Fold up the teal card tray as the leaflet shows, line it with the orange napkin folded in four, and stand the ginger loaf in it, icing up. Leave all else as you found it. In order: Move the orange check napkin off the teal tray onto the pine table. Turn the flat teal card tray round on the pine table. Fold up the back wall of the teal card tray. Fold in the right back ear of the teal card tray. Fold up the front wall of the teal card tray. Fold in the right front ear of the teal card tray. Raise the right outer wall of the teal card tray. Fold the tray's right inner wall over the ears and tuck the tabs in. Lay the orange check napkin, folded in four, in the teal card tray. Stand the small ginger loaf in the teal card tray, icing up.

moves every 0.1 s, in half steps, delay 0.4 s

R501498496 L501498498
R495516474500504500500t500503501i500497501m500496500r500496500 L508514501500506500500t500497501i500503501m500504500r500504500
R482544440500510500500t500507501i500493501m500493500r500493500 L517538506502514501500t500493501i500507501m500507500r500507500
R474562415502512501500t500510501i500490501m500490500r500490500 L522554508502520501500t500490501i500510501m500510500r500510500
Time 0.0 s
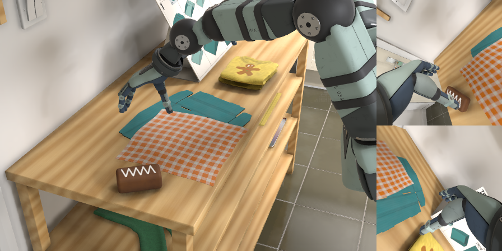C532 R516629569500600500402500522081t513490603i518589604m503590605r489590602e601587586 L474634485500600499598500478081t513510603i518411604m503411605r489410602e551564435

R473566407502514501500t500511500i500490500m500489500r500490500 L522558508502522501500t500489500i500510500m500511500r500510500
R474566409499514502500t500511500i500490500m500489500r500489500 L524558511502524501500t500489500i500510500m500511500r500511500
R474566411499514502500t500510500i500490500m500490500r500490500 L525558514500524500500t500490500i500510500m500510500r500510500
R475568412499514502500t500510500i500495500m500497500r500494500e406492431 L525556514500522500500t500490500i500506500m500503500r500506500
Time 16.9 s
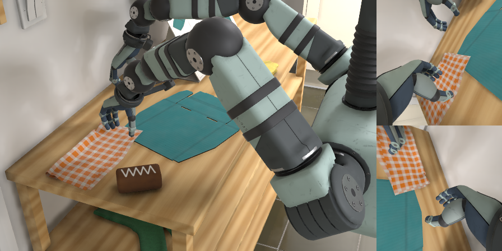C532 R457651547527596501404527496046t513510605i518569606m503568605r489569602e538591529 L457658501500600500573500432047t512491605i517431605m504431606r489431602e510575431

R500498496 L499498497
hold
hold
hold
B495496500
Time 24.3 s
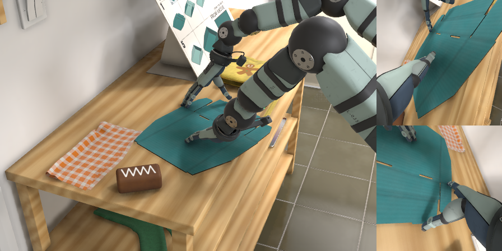C532 R517673562528596495406526476081t512496605i523620581m503631583r485622581e592596555 L513679498502600497559497419025t547412562i522378580m504371585r485378581e551578437

R576506486501458492500r501500501 L487498478489542496500i500500501
R570508479501456492500m506490509 L488498481486542497500m501502502
R566508473502456490500m507492508r500500499e509480488 L487498484486542497500
R561508467504458491500m507493506e504478484 L488498487486542497500m502501502
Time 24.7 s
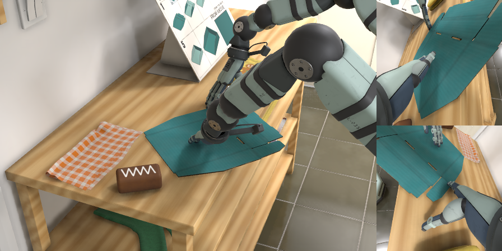C532 R533672564532595496417526450081t512496605i523620581m503629585r485622581e601592561 L510677492502600492531491405024t547412562i522380581m503373588r485378581e548579430

R557508462505458493500m507494505 L489498489487542500500m502501501
R554508454506456496500m507495504 L490498492487542501500
R549508448510458502500m505497502 L489498496487542501500m502501501
R543506448514460507500m502499502 L491498496489538502500m502501501
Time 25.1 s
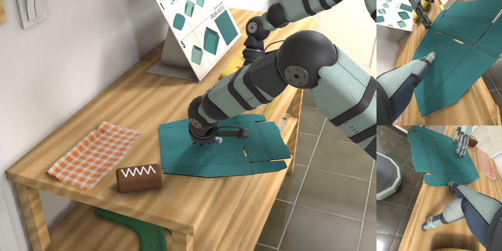C532 R546672561532595506435526429081t512496605i523620581m503628587r486621582e607587561 L507675488500599485501485401024t547412562i522379582m503373588r485378581e545581430

R525502467511474506500m497502499 L495500496491524501500
Rm493504497r500498503 L501502498494510500500m501502502
Rm489507491r500496505 L503502499
Rm488508489r500498503
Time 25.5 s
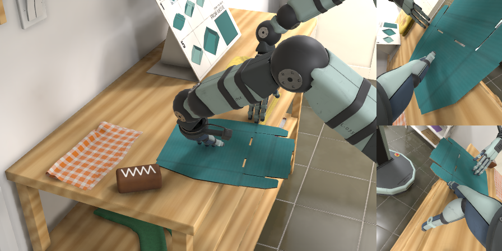C532 R555672554528595515454527416081t512496605i523620581m506627587r486621582e610580557 L504674486494598480476479405024t547412562i522380582m504372587r485378581e543585433

Rm490504494r500501499
R500498500501498503500m495504494r500503497 L503504497
R506502517499496515500m501504494r500503497 L507512498497496501500
R513510533497494525500m508504494 L508518496497492501500
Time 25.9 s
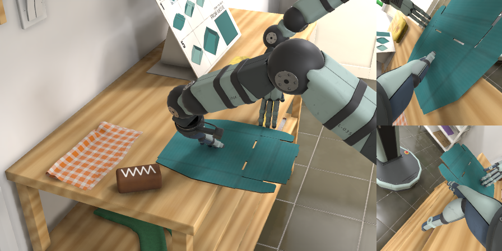C532 R559673549521595524466530411081t512496605i523620581m503627588r485620584e611576553 L503674486490597478462476411025t547412562i522380582m504371586r485378581e543586435

R512518524497496518500m512504494 L504522500496494500500
R502524501m507503496 L497524501
R488518474m500501499 L496522500m500504505
R483506460m497499501 Lm498506508
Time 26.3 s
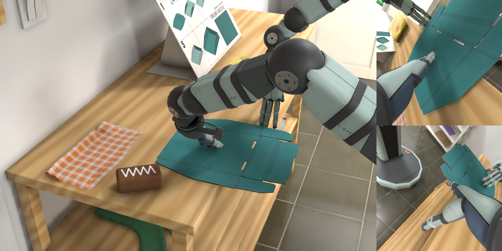C532 R559674550520595525467531411081t512496605i523620581m497630585r485621583e612576554 L503674486490597478463476410025t547412562i522380582m503371586r485378581e543586435

R490488471m497498503 Li499501500m497507509
R495476485m497499501 Li499501501m497508510
R492466493m495501497r500502496 Lm496507509r500502502
R486462497m494504494r500504494 Lm496508510
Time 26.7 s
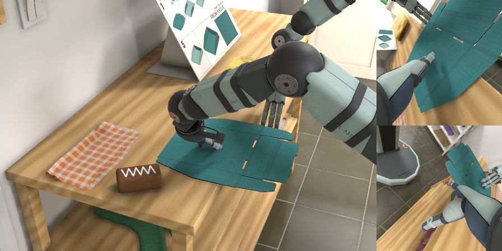C532 R560678551509597524466526410081t512496605i523620581m507633581r485622582e613578557 L502676486491598480466478409027t547412562i523379581m507367580r486378581e542587434

R464462499m494505493r500504494 Lm495509510
R443462498m494509489r499507491 Li500501501m496509511r500501502
R437464491m494510486r498507491 Li500501501m498510511r500501502
R442468485r497504495 Lm501510512r500501501
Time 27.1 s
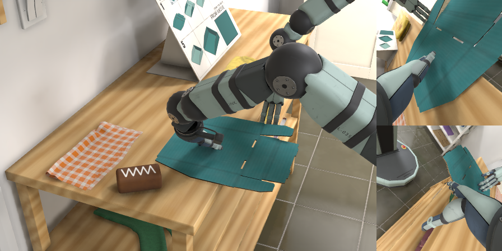C532 R558675548510596525466527410081t512496605i523620581m505626589r485619585e613576555 L502676486491598481465479409027t547412562i523379580m506367580r485378581e541588434

R450478479m498508489r497500501
R457486473m501505494r498496506 Lm502511512
R463494469m503503497r499495507 L505518498m502511512
R468504467m501505494r501496505 Lm503511511
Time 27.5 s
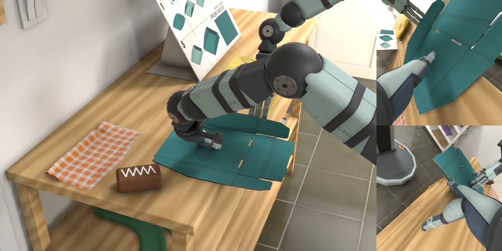C532 R551669549510596525467527410081t512496605i523620581m502628587r486623579e610576552 L502676487491598481466479408026t547412562i522379581m500368581r485378582e541588434

R473512469m497508491r502500500 Lr500499499
R479520471m491510488r502502497 Lm504512512
R486522475m488510486r501504495 Lm504514513
R491526479m488508489 Lm505513513
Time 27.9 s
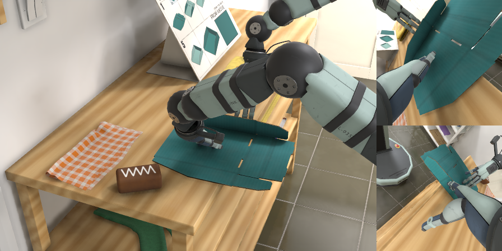C532 R541665544510596525467527410081t512496605i523620581m507626589r483622582e604578550 L502676487491598482466480408026t547412562i522380582m499369583r485379583e541587434

R492524482m488505493 Lm505513512
Rm488503493
R498490495m488503493 Lm506511510
R507460509m489500497 Lm507510510
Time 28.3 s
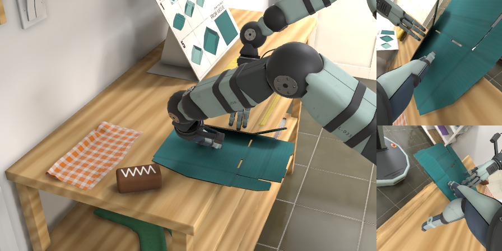C532 R537668540509597523466525409081t512496605i523620581m507629586r485621583e601580549 L502675487491598482466480408025t547412562i522380582m499371584r485378582e541588434

R529438530m495495505 Lm507510510
R558436545m506491512 Lm508510511
R596466553m512494509e583464518 Lm508511512
R619510547m509498504 Lm509513513
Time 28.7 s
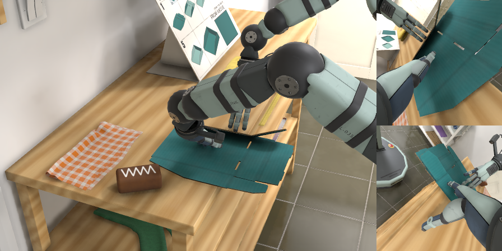C532 R537668538507598520466522408081t512496605i523620581m499633579r485623581e601581550 L502675487491598483467480408023t547412562i522380582m499373587r485378582e541588433

R616564505m504501499 Lm509513512
R597594464m500502498 Lm509511511
R556568465 Lm510512510
R518524485
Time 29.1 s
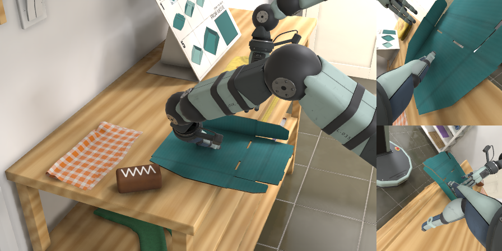C532 R549658546509597524466526409081t512496605i523620581m500627587r485623581e614572551 L501675486491598483467481408025t547412562i522380582m501370585r485378582e541587433

Lm510511510
Lm509512511
Lm509512511
Lm509512511
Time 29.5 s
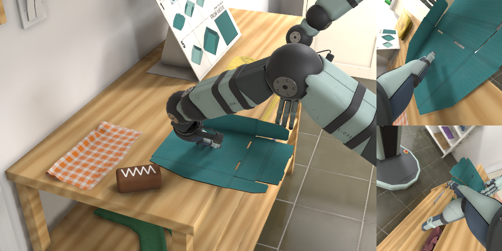C532 R569672543509597524466526410081t512496605i523620581m504628586r485623581e622572554 L501675487491598483467481407024t547412562i522380582m502371586r485378582e541587433

R499500502
R498502506
hold
R499502502
hold
